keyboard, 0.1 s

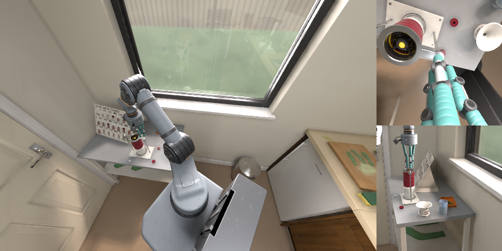R -333 717 554, 0 100 0, 62 0 78, 17. Base. Camera 989, 0 75 67, 100 0 0

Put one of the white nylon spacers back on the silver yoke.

> f1 x4
